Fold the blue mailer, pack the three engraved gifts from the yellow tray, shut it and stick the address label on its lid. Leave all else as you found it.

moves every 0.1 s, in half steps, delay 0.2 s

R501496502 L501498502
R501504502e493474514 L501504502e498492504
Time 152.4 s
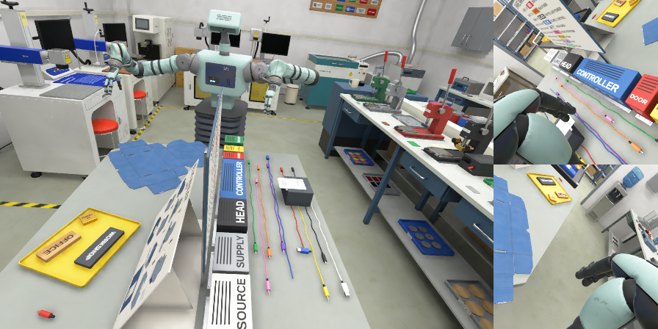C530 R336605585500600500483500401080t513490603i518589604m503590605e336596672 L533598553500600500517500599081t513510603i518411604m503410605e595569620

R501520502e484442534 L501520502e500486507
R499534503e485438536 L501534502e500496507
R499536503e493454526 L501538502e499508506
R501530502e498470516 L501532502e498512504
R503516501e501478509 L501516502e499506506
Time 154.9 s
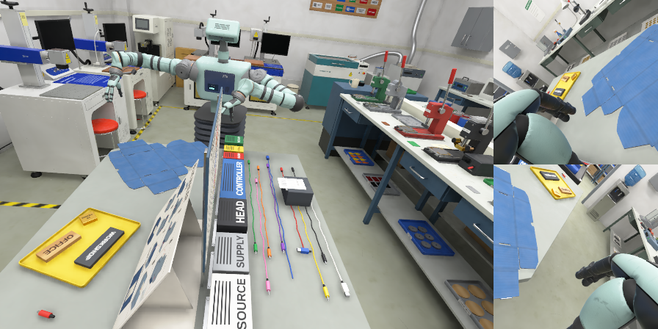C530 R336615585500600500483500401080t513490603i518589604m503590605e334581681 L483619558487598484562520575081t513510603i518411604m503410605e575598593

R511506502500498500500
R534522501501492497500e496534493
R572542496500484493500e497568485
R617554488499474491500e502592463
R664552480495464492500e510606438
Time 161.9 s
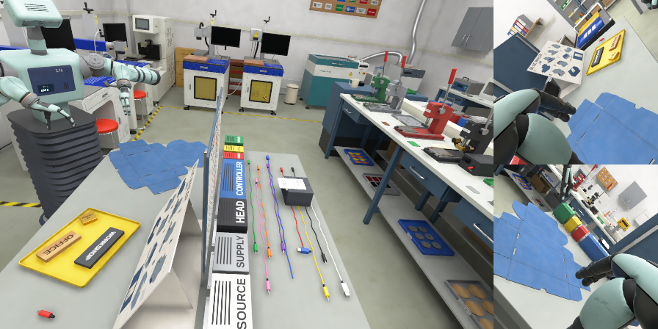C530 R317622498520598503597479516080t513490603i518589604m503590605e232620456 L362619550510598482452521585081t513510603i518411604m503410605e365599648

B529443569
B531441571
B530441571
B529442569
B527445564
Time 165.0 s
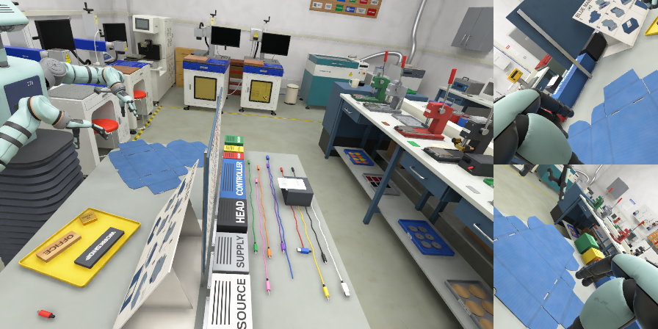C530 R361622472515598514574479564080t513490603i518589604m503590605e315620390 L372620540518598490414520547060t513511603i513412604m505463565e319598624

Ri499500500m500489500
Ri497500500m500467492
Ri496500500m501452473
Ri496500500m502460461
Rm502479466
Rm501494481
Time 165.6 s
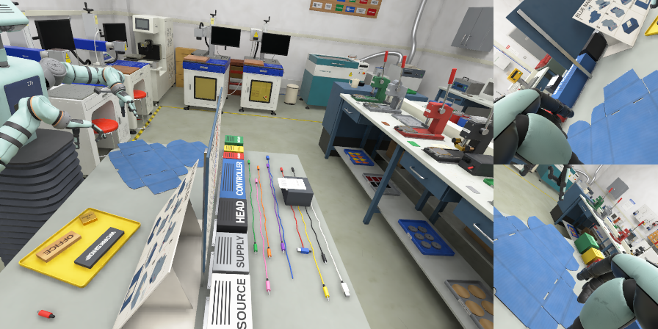C530 R361622472515598514574479564066t513490603i515589604m504549590e315620390 L372620540518598490414520547060t513511603i513412604m505463563e320598624

hold
hold
R490536528500510500500t500504501i500495501m500500499 L518536498503506505500t500496501i500505501
R480574556500522500500t500508500i500490497 L538574496507512510500
R477584568500524500500t500511496i500488492e500584572 L546588496507514510500t500496501
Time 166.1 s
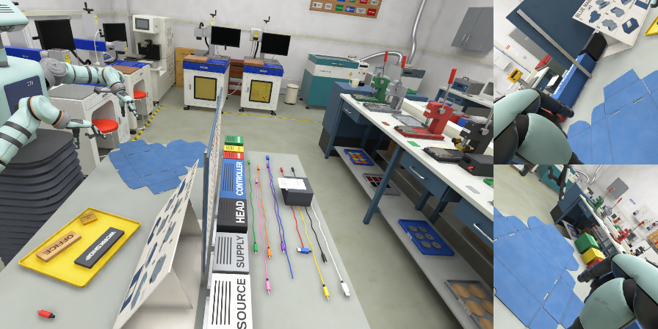C530 R361623473516598513574479563060t513490603i513587604m505537563e315620390 L372621540518598491414520548060t513510603i513413604m505463563e320598624

R476584569500524500500t500513490i500491489e489590581 L546590496507514510500t500496501
R475584567499526498500t500512487i500492488 L543588496507514510500t500490502i500504501m500500498
R474584565499526498500t500509490i500497494 L543588496508514509500t500497501i500496499m500500499
R474584565500524500500i500496496 L544586495508514509500t500492501i500503500m500500499
R474578563502522499500t500502499i500499499 L542580494507512510500t500488501i500509501m500500497
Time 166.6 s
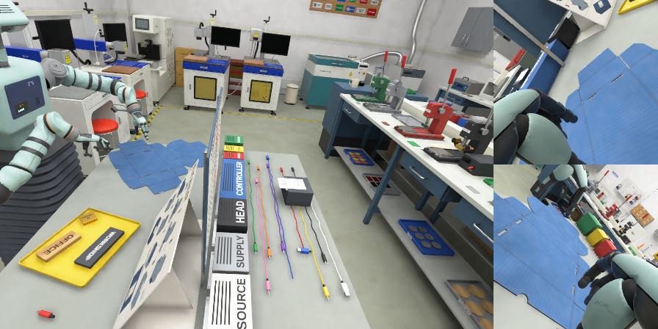C530 R356647491518598509587480544033t513507594i513570594m505537563e313641409 L385646539506600496420507560047t513502605i513422607m505463562e323611617

R483546540501514497500t500505500i501494498m500500498 L524550496503508505500t500482501i500516501
R492514513t500502499i500499499m500499500 L506514498
Rt500500499m500500501 L499498498502500499500t500513498i500484497m500500503
Ri500502501m500500501 Lt500512499i500482498
Ri500501501 Lt500504499i500490499m500500501
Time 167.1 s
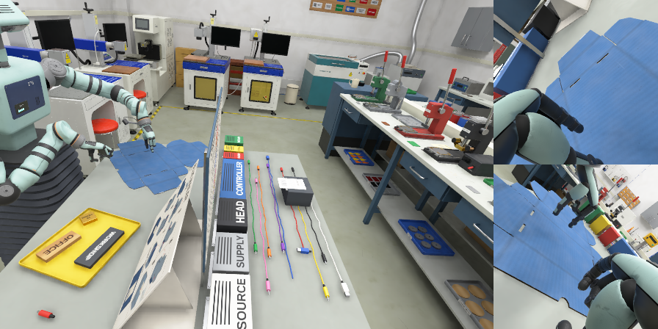C530 R352661501520598507592479532026t513513591i513566591m505536562e306652424 L392660538500600500425500566025t513487607i513437608m505463559e327616609

Lt500491500i500504500m500500497
Lt500491500m500500497
Lt500511498i499487497m500500502
L497494499i499484497m500501503
R499496498
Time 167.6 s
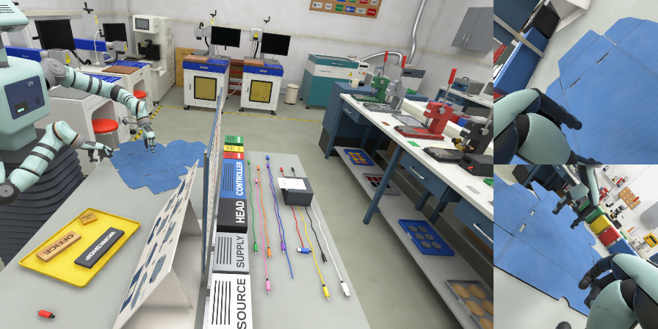C530 R352661501520598507592479533028t513511590i513567592m505537563e306652423 L392660538500600500425500566028t513489606i513434608m505463559e327616609

Lm500500501
Lt500502500
hold
L499516498
L499548498
L499558498
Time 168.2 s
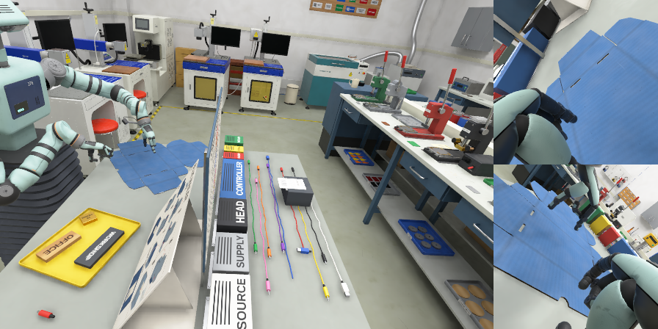C530 R352661501520598507592479533028t513511590i513567592m505537563e306652423 L392660538500600500425500566049t513504604i513421607m505464562e327617609

L499542498499500498500
L497520499
L496512501
Li501495498
Li501495497
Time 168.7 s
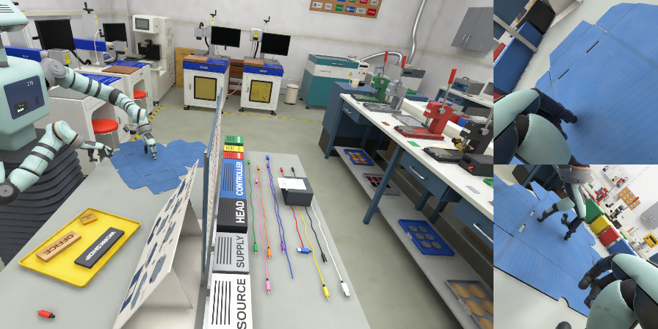C530 R352661501520598507592479533028t513511590i513567592m505537563e306652423 L392669538501600499425501566049t512504604i512421607m505464562e325621607

Li501494497
L499514498500502500500t501500500i501494496
L499512496500506500500
L499512491500512500500t502499501i500499501
L498510487499518498500t502497501i501500502
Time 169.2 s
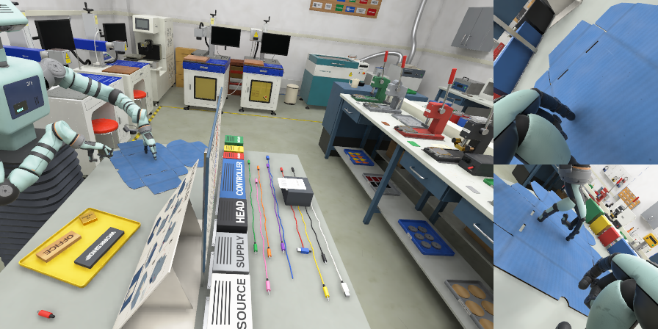C530 R352661501520598507592479533028t513511590i513567592m505537563e306652423 L392670537500600500425500566053t512505604i513416604m505464562e326621607

L499510484499520498500i502501502
L501510480500522500500t502494502i502503502
L502508477500522500500t501491502i503504502
L501508476501522502500t501490502
L501508476501524502500t500490503i502506502
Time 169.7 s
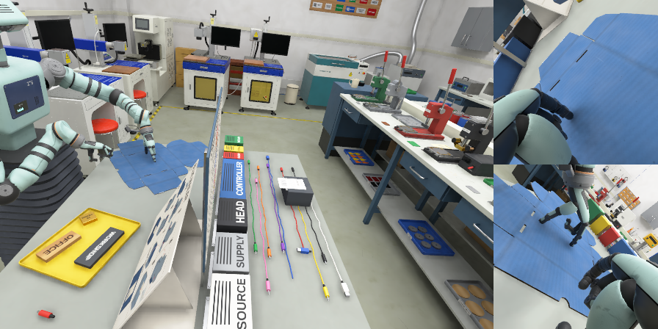C530 R352661502520598507592479533028t513511590i513567592m505537563e306652423 L393670534501600499436501577059t513510603i511414604m505464562e328621605

L501510476501524502500t500487503i502510502m500500498
L500510474501522502500t499481503i502516502m500500497
L500510474501522502500t500477502i503518501
L497514473503524501500i504515501m500500497
L498514475503524501500t500485501i503510501m500500497
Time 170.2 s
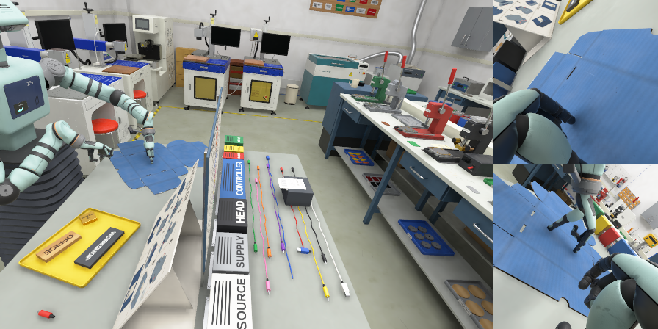C530 R352661501520598507592479533028t513511590i513567592m505537563e306652423 L394669528501600499455502589046t513503605i510424607m505464560e332620598

L497516473501524502500t500491500i502502500
L497518473501524502500t500497500i502494500m500500497
L496518476502520503500t500501500i502489500
L496516479502516503500t500501500i501485500
L496516483503512501500t500503500i501483500m500499500
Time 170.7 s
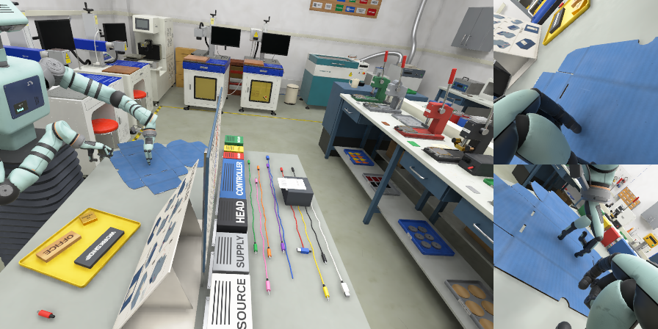C530 R352661501520598507592479533028t513511590i513567592m505537563e306652423 L395669523501600499472501596033t513496606i512439606m505464556e335620593

L496518491503506501500t500503499i501483499m500499501
L496516493t500503499i501484499m500500502
Lt500503499i501485499m500500503
Li501488499
L492504503503496501500t501494501i501496500m500500502
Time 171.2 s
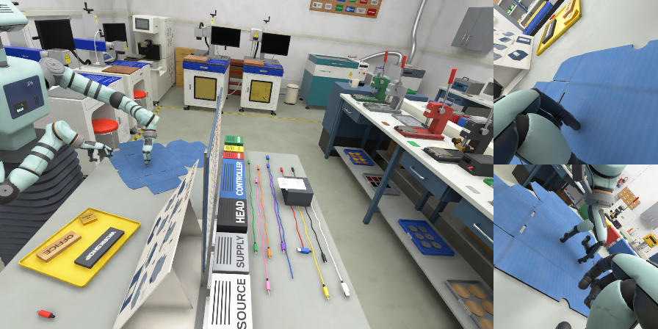C530 R352661501520598507592479533028t513511590i513567592m505537563e306652423 L394669520501600498480502598040t512500605i512431606m505463556e337620590

R500496500 L485484514503490501500t501482500i501508499
R503494508 L475472528499482498500t502470498i502524497m500500498
R505492516500498500500 L464472543495474496500t502472497i502525496
R509492525498494501500 L456480550495470496500t500517499i500482499m500501500
R508496519 L472490533496480498500t500524497i499478493m500500505
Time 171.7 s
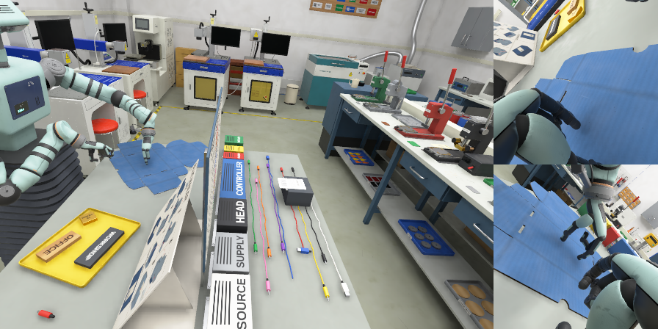C530 R353661502520598507592479533028t513511590i513567592m505537563e307652425 L392667523502600498472502596022t513485605i513438606m505463558e334619597

R503498505500498500500 Lt499518491i499485487
Lt500500486i500501487
Lt499494488i499500494
Lt500499494i500501498m500500501
Lt500498498i500499500
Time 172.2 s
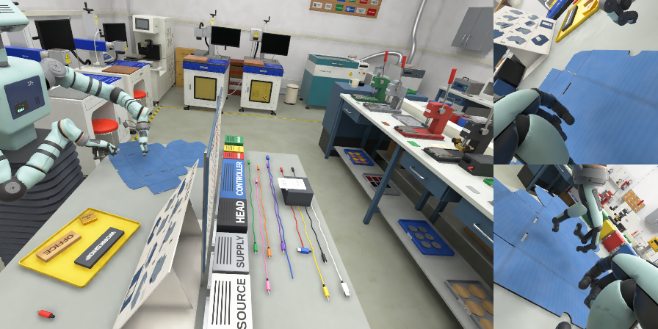C530 R355660505519598507591480535028t513511590i513567592m505537563e310651427 L387664530504600496458506591033t513493598i513431594m505463562e327619607

R499498506 L494496506500496500500t500503501i500499499
R505500516500496500500 L483494521499488498500t500499500i500501500
R515502526498492501500 L469490533498480497500t500493499i501508498m500500498
R522502533499490503500 L459490539495472496500t501486497i502514496m500500497
R524502537499488503500 L454492542494468494500t500502500i500500499m500501500
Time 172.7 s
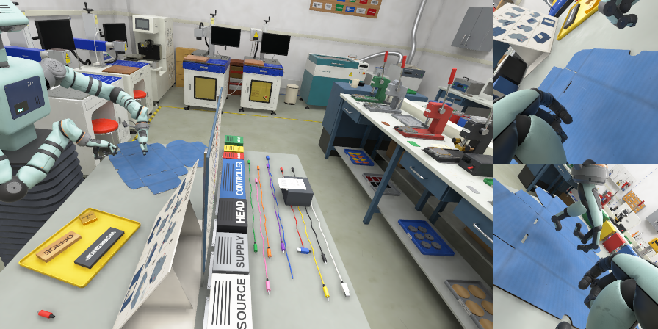C530 R355660507519598507591480537028t513511590i513567592m505537563e311651428 L385664532505600496455506589032t513491592i513430592m505463562e325619609

R524504537499488503500 L449496536494468494500t500504500i500497501m500500502
R526504536498488501500 L444498525495468496500i499492502m500500502
R528504535498488501500 L441502515495468496500
R529504536501488502500e537474516 L436504508495468496500
R526504536501488502500 L434506505495468496500
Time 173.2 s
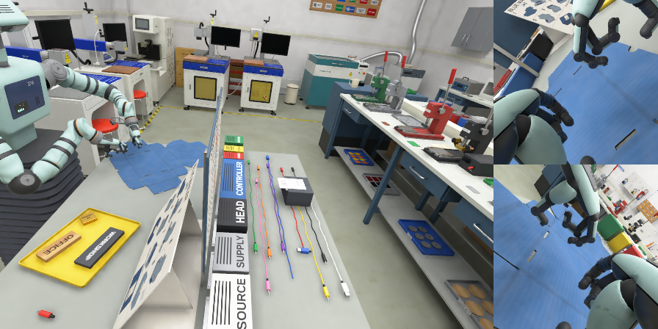C530 R363662518515599507586483548028t513511590i513567592m505537563e321646436 L371663543512599493429513569027t513488591i514434591m505463562e306622623

R526502536499488503500 L433506503494466494500
R526502536499488503500 L433506503494466494500
R523502531501488502500 L441504501495472496500
R513500516 L467502500499484498500
L489500498500496500500
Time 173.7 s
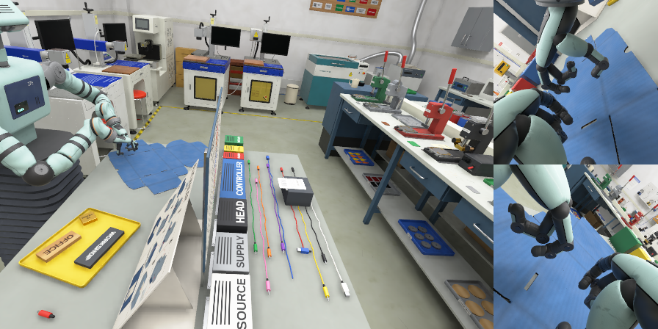C530 R371664528512599508581486556028t513511590i513567592m505537563e328641441 L355664545518598491413520545028t513489591i513432591m505463562e290632623

hold
R498498497500500500500
hold
hold
hold
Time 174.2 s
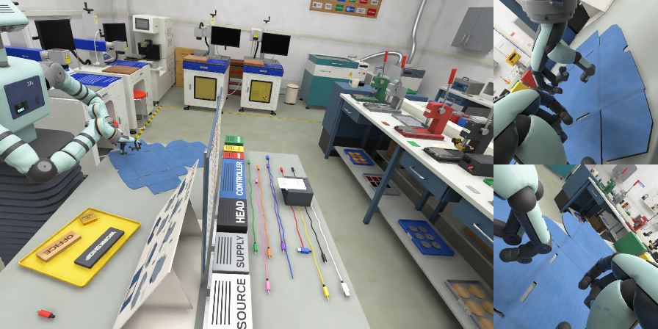C530 R373664530511599508580486559028t513511590i513567592m505537563e330639442 L351665545519598491410521539028t513489591i513432591m505463562e285635622

R496496498
hold
hold
R501524497 L501520497
R505546497 L501538497
R503538498 L501534497
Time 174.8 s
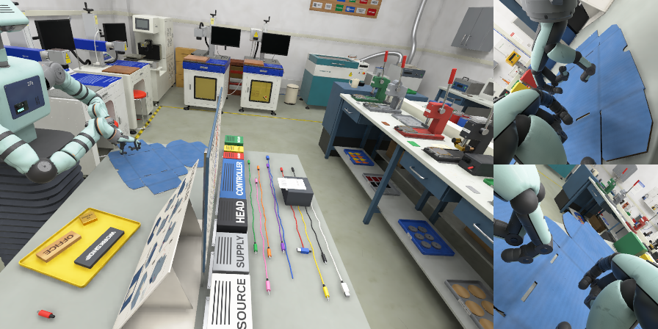C530 R372664530511599508580486559028t513511590i513567592m505537563e329639442 L351665545519598491410521539028t513489591i513432591m505463562e285635622

R499522498 L499520498
L499508498
R499506498 Lt499501500
hold
Rt501498501
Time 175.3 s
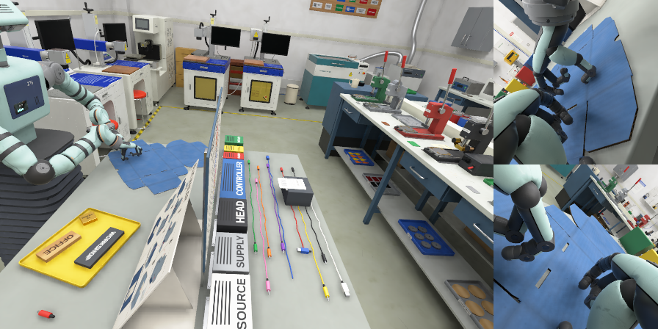C530 R373672530511599508580486559027t513512590i513567592m505537563e328641442 L352672545519598492411521539027t513488591i513432591m505463562e282637620

Lt500502500
R499504498 L507502500
R499502498t501498501 L516502499500498500500t501502500
Rt500497501 L516502502
L513502506
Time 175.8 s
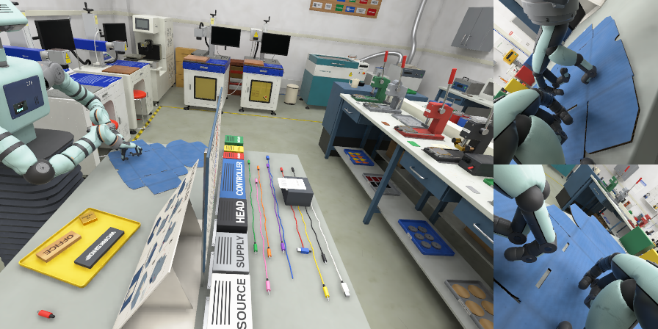C530 R373672530511599508580486559027t513512591i513567592m505537563e328641442 L353672545519598492410521539029t513489590i513432591m505463562e283637620

Rt500497500 L517502511
L519502514501498497500
L520504516t498500500
Rt501497500 L522504515
L522504515500498500500t497500500
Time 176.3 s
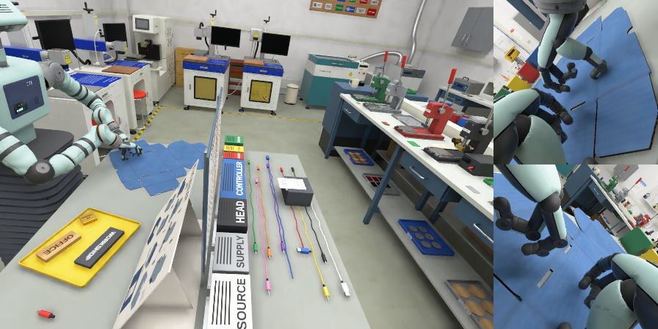C530 R373672530511599508580486559027t512512591i513567592m505537563e328641442 L357672547519598492410520538030t515490591i513432591m505463562e286637620

Rt501497500 L523504513
Rt501497500 L523504513t497499500
L524504511501498497500t497499499
L525504510t496499499
Rt502497500 L525502510
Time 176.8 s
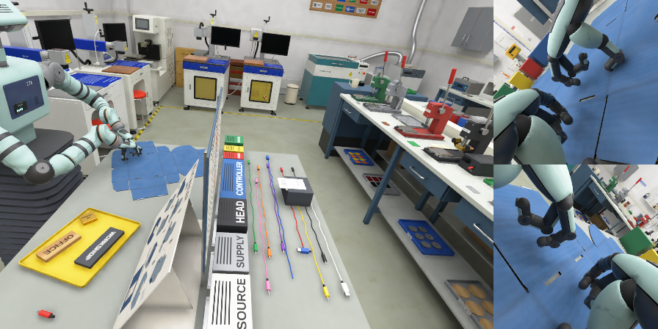C530 R373672529511599508580486559028t512511591i513567592m505537563e328641442 L362672550518598493409520536030t514490591i513432591m505463562e288634622

L524502508499498498500t497499500
L523502506
Rt502498500 L525502505
L524502503t499499500
L518502502499498498500
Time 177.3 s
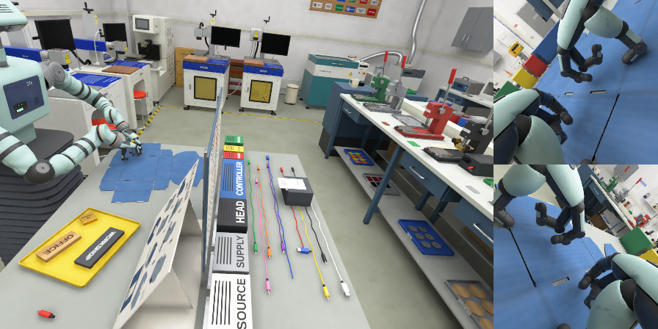C530 R373672529511599508580486559029t513510591i513567592m505537563e328641442 L368672552519598493409520535029t511489591i513432591m505463562e292634621

Rt502499500 L513502501
L508502502
L504502499502500499500t500499499
Rt502499500
L502502499t501499499
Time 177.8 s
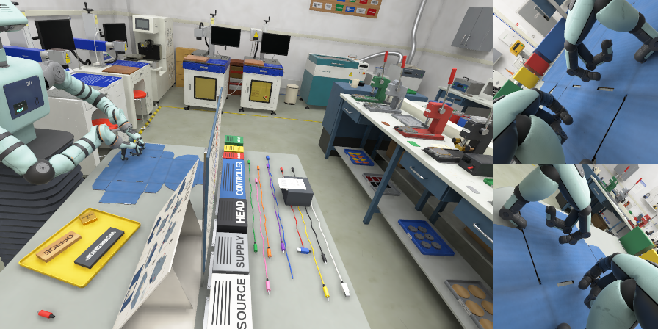C530 R373672529511599508580486559029t513510591i513567592m505537563e328641442 L372672553519598493408520534029t511489591i513432591m505463562e294633620

L500502500t501502501i499497501
R499502498 L493500504t502508506i499492507
R499498498t502499500 L488494508t502516512i500487513
R497488499 L494474506500506500500t499519513i500489512
R495476496 L508460502501514502500t497517509
R488472486502504499500t499501500 L531466496504524502500t502513503i500499502
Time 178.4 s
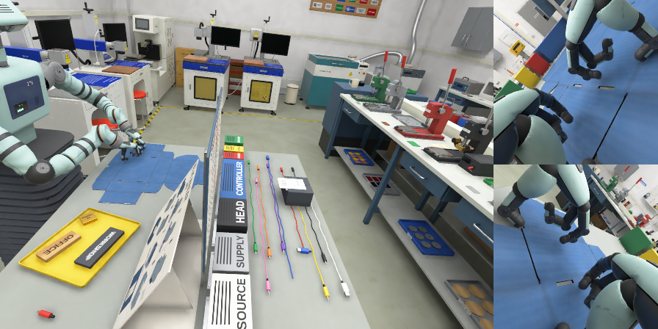C530 R373672529511599508580486559029t514510591i513567592m505537563e328641442 L371671553519598493408520534033t513489595i512424599m505463562e293633621

R482476476502508499500 L547474491505532504500t501502500
R477482465501508497500 L551476486506534506500t501499500
R474488460501510497500e483512470 L548478483505534504500
R471490459502510499500 L544482476505534504500
R472490461502510499500 L537486469506534506500
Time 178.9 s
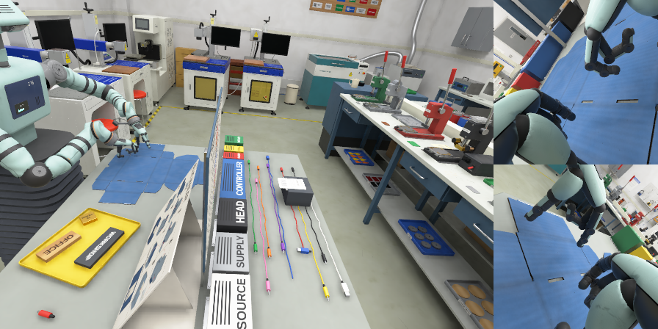C530 R370666525513599508582485555028t514511591i513567592m505537563e325643438 L380663552514599493418515556053t513505605i512417605m505463562e306620624

R472490461501510497500 L526490456506534506500
R472490461501510497500 L520496446503534505500
R472490461501510497500 L518500440505534504500
R472492461501512497500 L516500437506534506500
R472492461502512499500 L514500438506534506500
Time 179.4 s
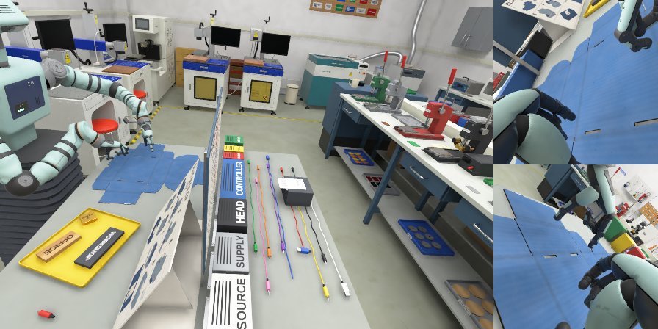C530 R362664514516598509587482547028t514511591i513567592m505537563e318647430 L389661542507600495440509580051t513504604i512417606m505463562e322614616

R472490461502510499500 L514502438505534504500
R472490461501510497500e475506476 L514500438505534504500
R474492464499510498500e476504478 L512500442505530504500
R484494479 L506500465504518502500
R494496494 L500498488
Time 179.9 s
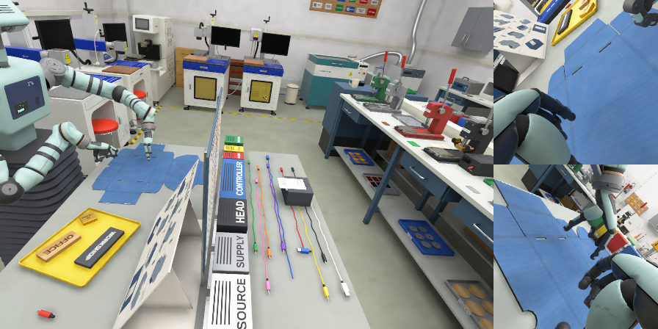C530 R355662504519598508591479537028t514511591i513567592m505537563e309651423 L394662525501600499470502595052t513504604i512417606m505463562e336614598

hold
hold
hold
hold
L500496500
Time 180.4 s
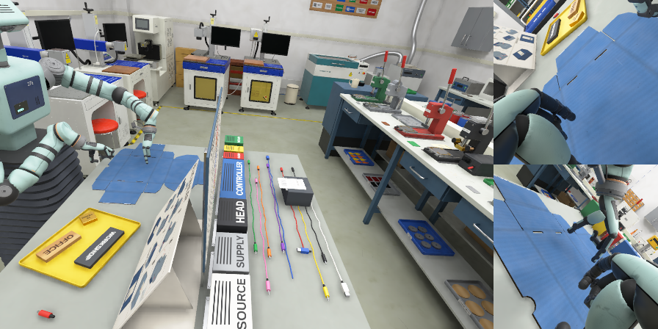C530 R353661501519598507591480535028t514511591i513567592m505537563e307651422 L395663521500600500477500597052t513504604i512417606m505463562e338614593

R500498500
L498498501
hold
hold
hold
